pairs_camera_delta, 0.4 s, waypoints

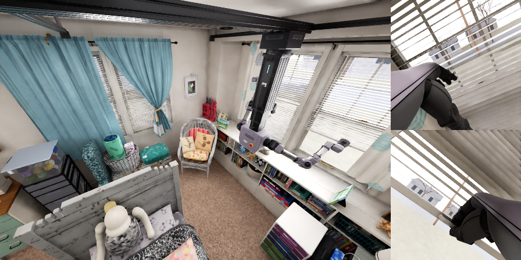R 1580 149 1415, 67 30 68, 53 -84 -15, 0, tips 14 42 124, 21 54 125, 5 55 125, -12 43 55, -28 40 51. L 950 -589 1829, 44 70 57, -70 66 -27, 96, tips 15 12 123, 26 -105 124, 5 -106 125, -16 -106 122, -40 -102 103. Base. Camera 1318, 0 -84 -54

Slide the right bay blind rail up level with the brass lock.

R: position x=-2 y=-130 z=-83 rotation rx=+0.0 ry=+0.3 rz=-0.3 thumb thumb_x=+7 thumb_y=+32 thumb_z=-17 index index_x=-2 index_y=-18 index_z=-8 middle middle_x=+0 middle_y=-16 middle_z=-10 ring ring_x=+0 ring_y=+0 ring_z=+0 little little_x=+0 little_y=+0 little_z=+0 | L: position x=+0 y=+0 z=+0
